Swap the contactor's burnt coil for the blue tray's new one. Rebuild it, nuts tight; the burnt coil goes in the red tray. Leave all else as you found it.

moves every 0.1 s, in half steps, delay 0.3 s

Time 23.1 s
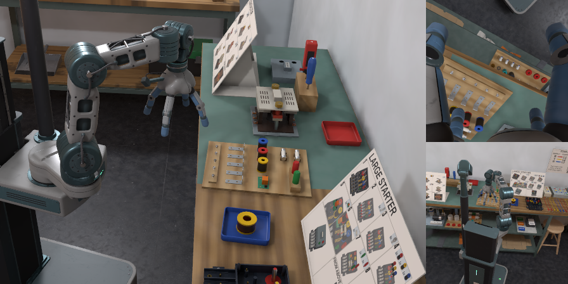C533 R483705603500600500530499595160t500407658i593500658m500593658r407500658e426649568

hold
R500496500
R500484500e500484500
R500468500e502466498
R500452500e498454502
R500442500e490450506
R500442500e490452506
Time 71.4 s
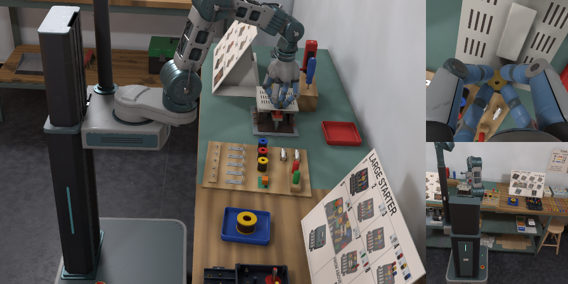C533 R569717655500600500593500462020t500481657i520500657m500520657r480500658e505626635

R500498500502382499500
R501498502500382500500
R501498502500382500500
R500498500500380500500
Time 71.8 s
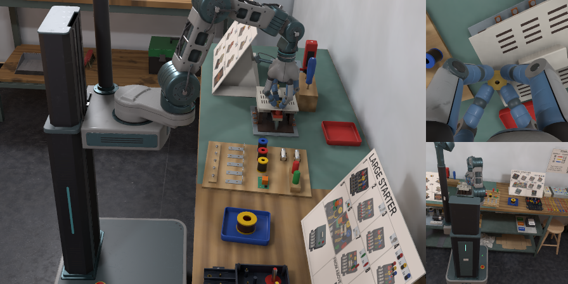C533 R569717655500600500589500546020t500481657i520500657m500520657r480500657e505627633

R501498502501380502500e504508488
R500500500501382502500
R500500500502382499500
R500500500502382499500
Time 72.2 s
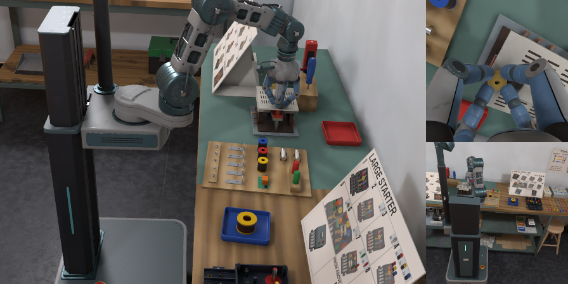C533 R569717655500600500522500597020t500481657i520500657m500520657r480500657e505628632

R500500500500382500500
R500500500500384500500
R500500500500396500500
R500498500500418500500
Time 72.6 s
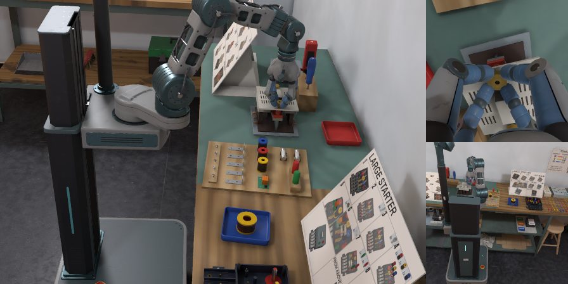C533 R570717655500600500441500581020t500481657i520500657m500520657r480500657e506629630

R500496500500452500500
R500494500
hold
hold
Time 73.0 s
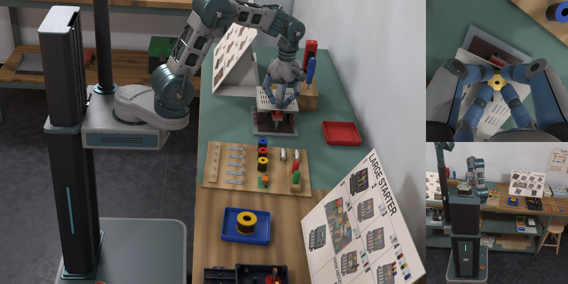C533 R570717655500600500403500526020t500481657i520500657m500520657r480500657e506630630

hold
R500490500
R500478500500504500500
R507462493500524500500
R517454486500552500500
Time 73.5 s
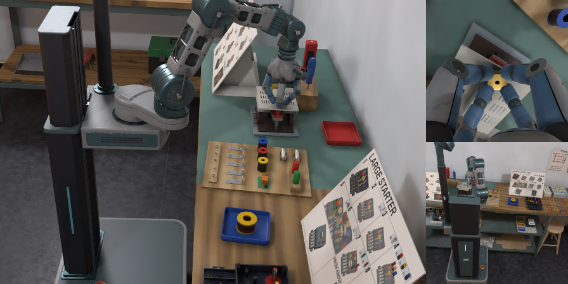C533 R570716655500600500403500523020t500481657i520500657m500520657r480500657e506629630

R536466471500582500500
R551486458500604500500
R557504452498614501500
R554512454498616501500
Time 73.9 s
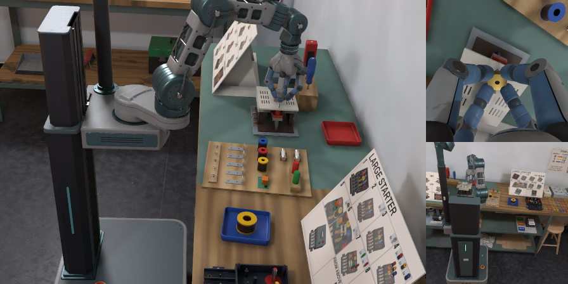C533 R571709653500600500408500540020t500481657i520500657m500520657r480500657e505629629

R549518458499616498500e540520495
R547520459499616498500t500510496i481501490r519501490
R547520459499616498500
R548520463500616500500
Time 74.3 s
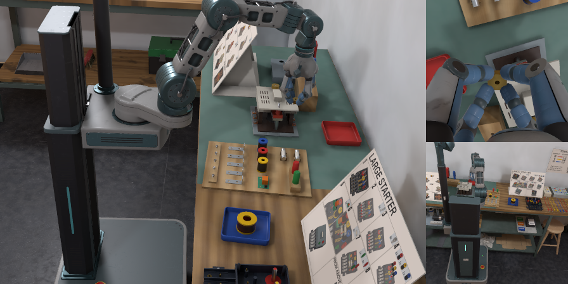C533 R582709644499600500464500593020t500481657i520500657m500520657r480500657e513631629

R548522463498616501500
R545524460497616499500
R546526462497616499500
R546530462499616498500
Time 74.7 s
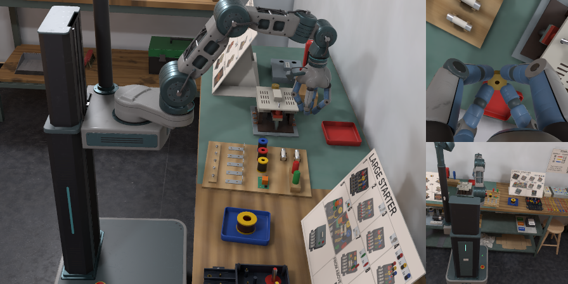C533 R592713636500600501546500589020t500481657i520500657m500520657r480500657e522636628

R546540462499616498500
R545548463499614498500
R534554472499598498500
R521558481499578498500e522530490
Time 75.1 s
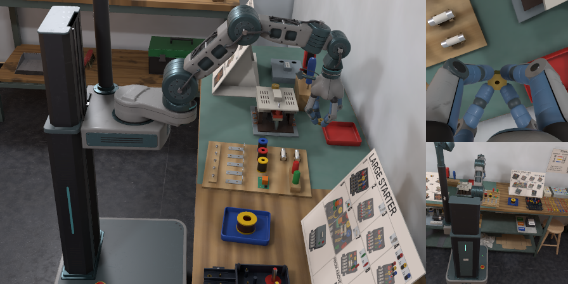C533 R602718627499600500597501524020t500481657i520500657m500520657r480500657e532642628

R509558492499546498500
R502554496
R501550502
R499546503
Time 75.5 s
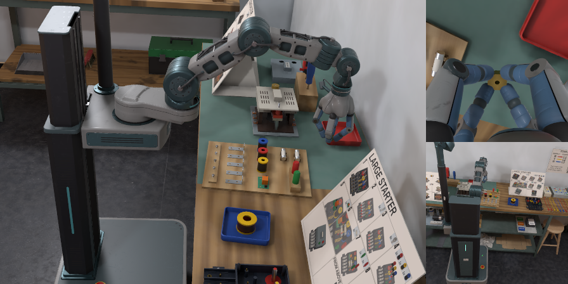C533 R609730621499600500589501455020t500481657i520500657m500520657r480500657e539650627

R498534501
R499522498
R500510500
hold
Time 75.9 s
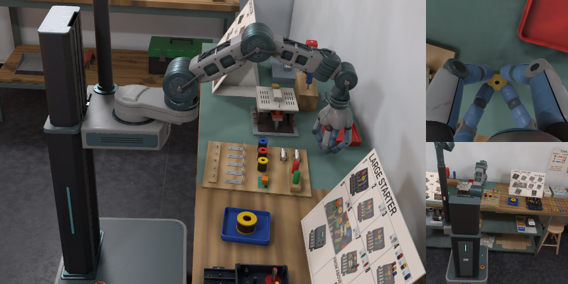C533 R610741621500600500585501448020t500481657i520500657m500520657r480500657e542653627

R500500500
hold
hold
Rt500505498i490501496m500491496r510501496
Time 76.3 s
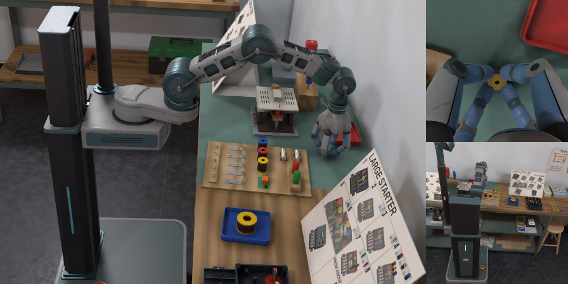C533 R609744621500600500586500448020t500481657i520500657m500520657r480500657e542654627

Rt500499500i499500500m500499500r499500500
Rt500498500i502500500m500502500r498500500
Rt500496500i504500500m500504500r496500500
Rt500496499i504500499m500504499r496500499
Rt500497500
Rt500498500i502500500m500502500r498500500
hold
R500490500i501500500
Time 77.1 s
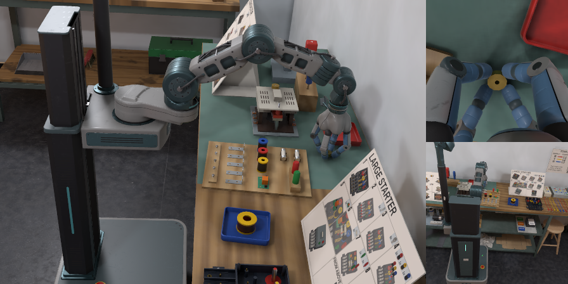C533 R610744621500600500586500448028t500476657i524500658m500524657r476500658e542654627

R500474500
R499448503500498500500
R496422505500492500500
R490400517500486500500
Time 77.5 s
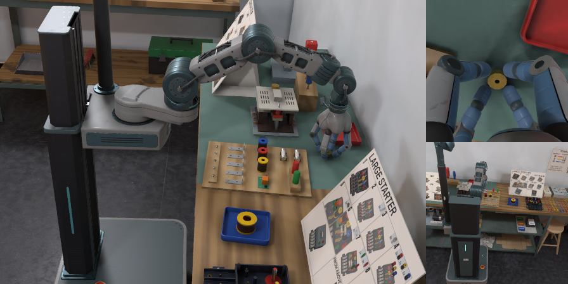C533 R610742621500600500586500448032t500474657i525500657m500526657r474500658e542654627

R479388533500482500500
R464398561501480502500
R449424585499478503500
R438456605499476503500
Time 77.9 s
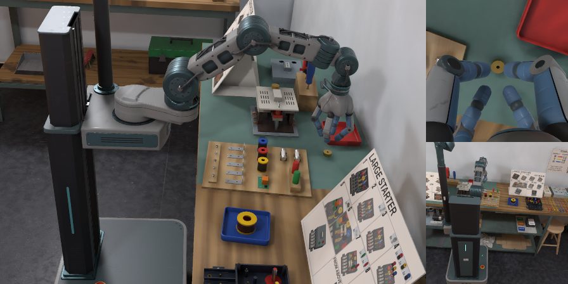C533 R608725623501600500589500454032t500474657i526500657m500526657r474500658e538648628

R433480615498476501500
R431496616501476502500
R430500615501476502500
R430500615501476502500e457480533
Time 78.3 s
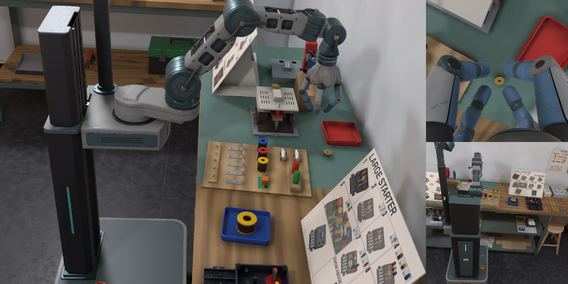C533 R597711641500600500595500469032t500474657i526500657m500526657r474500658e527637635

R429500617501478502500e462484533
R434500610501480502500
R440500598501484502500
R452500578501488502500
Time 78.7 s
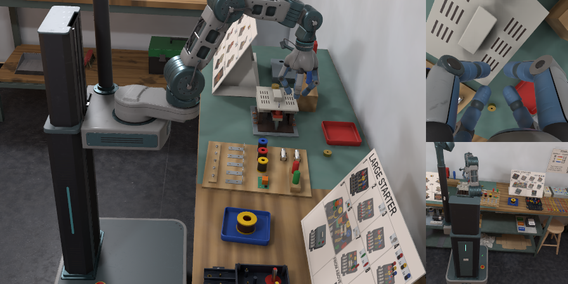C533 R583711666500600500599499486032t500474657i526500657m500526657r474500658e517630644

R468500556501492502500
R481500532
R492500513500498500500
hold
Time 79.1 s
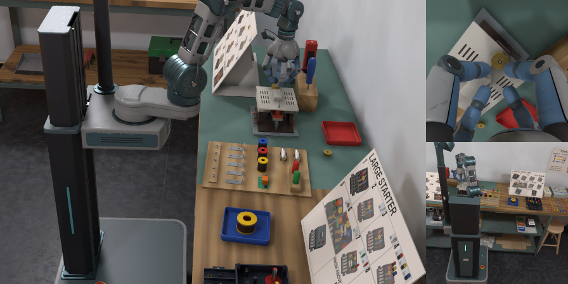C533 R571711685500600500600500497032t500474657i526500657m500526657r474500658e510628650

hold
hold
hold
hold
hold
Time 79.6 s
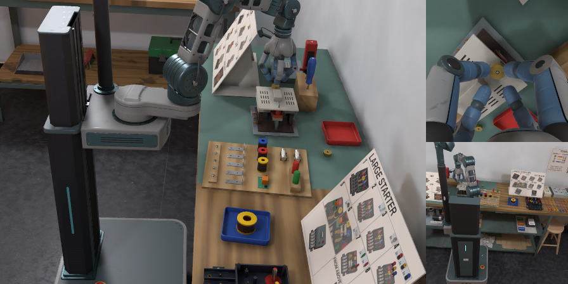C533 R570711688500600500600500498032t500474657i526500657m500526657r474500658e510628652

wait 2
R501512502500494500500
R501524502500490500500
R500528500
R500526500500496500500
R500522500
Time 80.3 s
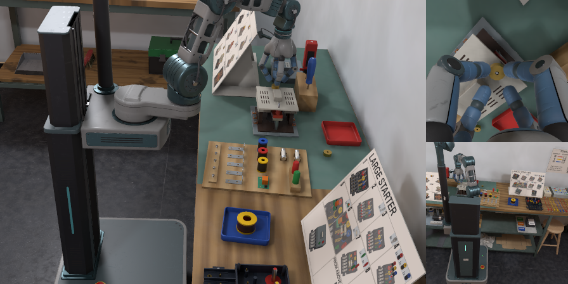C533 R570712688500600500600500501032t500474657i526500657m500526657r474500658e510628652

R500516500500500500500
R499508498
R499504498r497500501
Rr496500501
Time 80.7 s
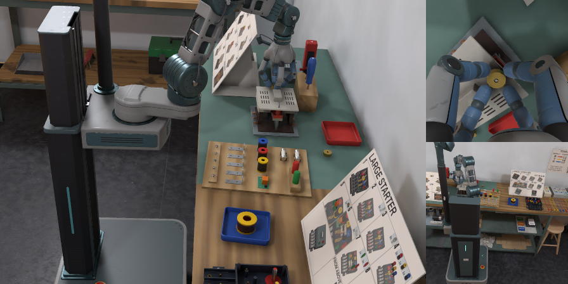C533 R570717688500600500600500504032t500474657i526500657m500526657r476500657e511629653

Rr495500501
hold
Rt500504500i495500500m500496500r497500501
hold
Rt500504500i495500500m500496500
Rt500499500i495500500m500496500
Rt500501500i499500500m500500501
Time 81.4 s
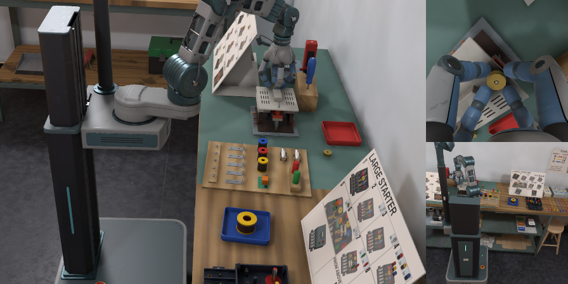C533 R570718688500600500600500503031t500475657i525500657m500525657r477500656e512629653

Rt500505498i493500497m500494497r504500499
Rt500510496i486500493m500487493r511500496
Rt500512494i482500490m500482490r516500493
R502500499500484500500
R501500497500456500500m500484492
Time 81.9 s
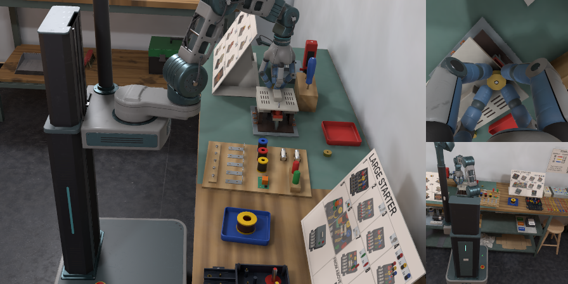C533 R570718688500600500600500503024t500478657i521500658m500521657r477500656e512629653

R501500497500426500500
R502500499501404502500
R502500499501392502500
R502500499502388499500
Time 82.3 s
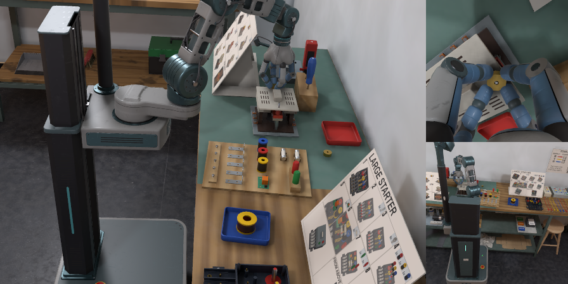C533 R570718688500600500597500524022t500479656i520500657m500520656r479500656e512629653

R502500499502388499500
R502500499500388500500
R502500499501388502500
R502500499501388502500
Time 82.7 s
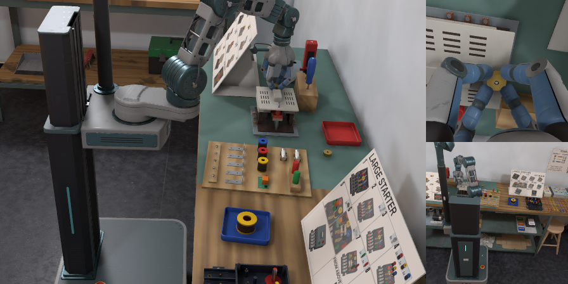C533 R570718688500600500552500585022t500479656i520500657m500520656r479500656e512630652

R502500499502388499500
R502500499502388499500
R502500499502388499500
R503500501500388500500
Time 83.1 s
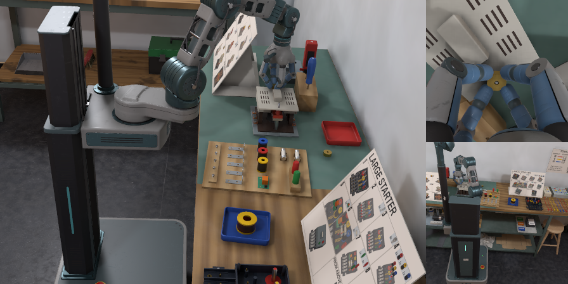C533 R570718688499600500474500597022t500480656i520500657m500520657r479500656e513630651

R503500501500388500500
R501500502501388502500
R500500500501396502500
R500500500502410499500
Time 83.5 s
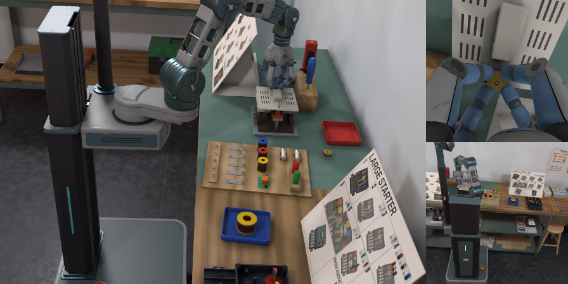C533 R570718688500600500412500547022t500480656i520500657m500521657r479500656e513631649

R500500500502438499500t500510496i484501492r515501492
R500500500500470500500
hold
Rt500506497i489501495m501490495r510501495
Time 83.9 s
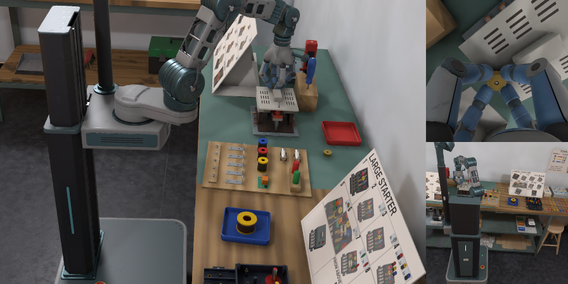C533 R570718688500600500402500479022t500480656i520500657m500520657r479500656e513632649

Ri489501495r510501495
Rt500505498i492501497m500492497r507501497
R500500500500504500500t500502500i497500499m500497499r503500499
R500500500500506500500t500499500i501500500m500501500r499500500
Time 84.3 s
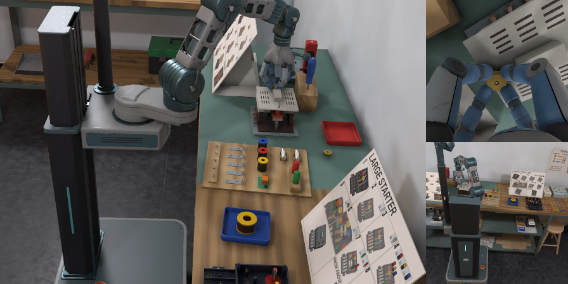C533 R570718688500600500404500472022t500479657i520500657m500521657r478500656e513632649

R500500500500508500500t500498500i502500500m500502500r498500500
R500500500500512500500i501500499e502506496
R500500500500528500500
R500500500500550500500r501500500
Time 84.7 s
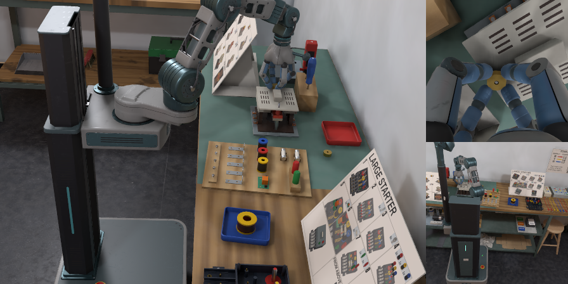C533 R570718688500600500403500475025t500478657i521500657m500522657r477500656e513632649

R500500500500578500500r503500500
R500500500500600500500
R500500500500610500500
R500500500498612501500
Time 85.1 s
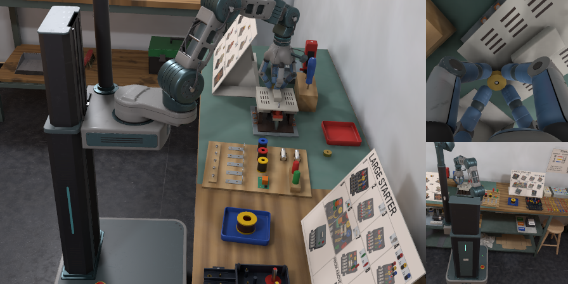C533 R570718688500600500400500502028t500477657i522500657m500523657r476500656e513632648

R500500500498612501500r502500499
R500500500497612499500
R500500500499612498500
R500500500500612500500
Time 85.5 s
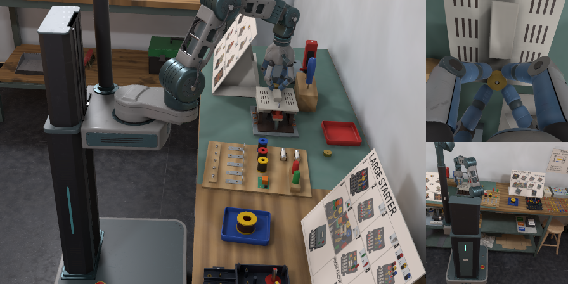C533 R570718688499600500431499573028t500477657i522500657m500523657r478500656e513631649

R501500497500612500500
R499500498498612501500i499500500
R500500500498612501500e501500502
R500500500500610500500
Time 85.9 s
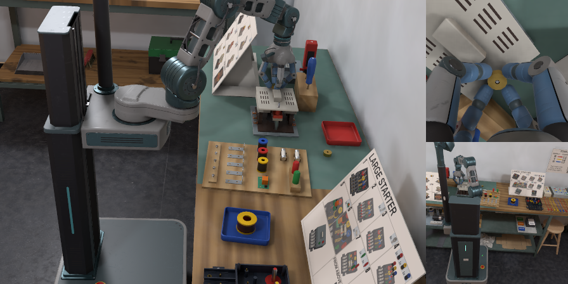C533 R570718688500600500506500600027t500477657i523500657m500523657r478500656e512630650

R499500498500612500500r501500500
R498500501500610500500
R501500502500596500500
R500500500500576500500
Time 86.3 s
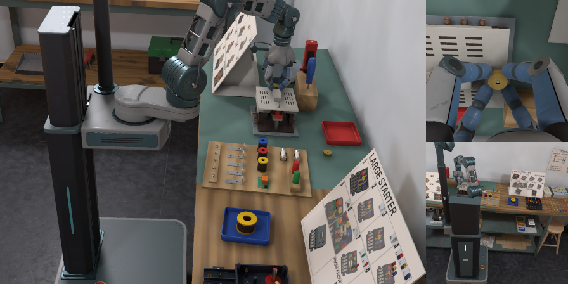C533 R570718687500600500576500565028t500477657i523500657m500523657r479500656e512630651

R500500500500546500500
Rr501500499
Ri498500499
hold
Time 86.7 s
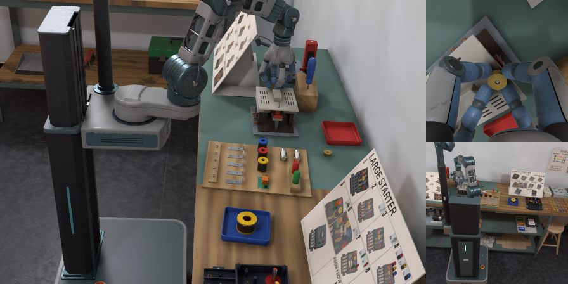C533 R570718688500600500600500506028t500477657i523500657m500523657r478500656e512629653

hold
Rt500504501i501500501m500496501r496500502
hold
Rt500499500m500495500
Rt500503498i496500498m500496497r502500499
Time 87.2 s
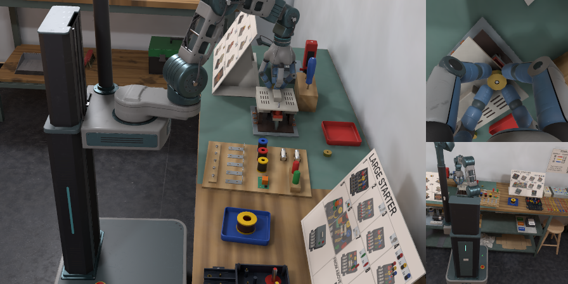C533 R570718688500600500600500503027t500477657i523500657m500523657r478500656e512629653

Rt500508496i488500495m500489494r509500496
Rt500513495i483500492m500483491r515500493
R500500500500484500500t500509496i489500495m500488494r510500496
R500498500500456500500
R500498500500426500500
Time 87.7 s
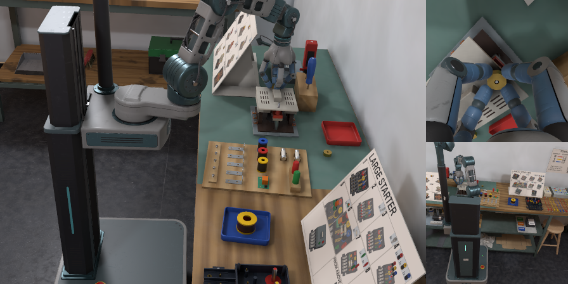C533 R570718688500600500600500503023t500478657i521500657m500521657r478500656e512629653

R500498500500404500500i489500495m500487494
R499498498500392500500t500510496i487500494m500485493r511500495
R499498498500388500500t500511495i486500493m500484492r513500494
R501498497501388502500i485500492m500483491r514500493
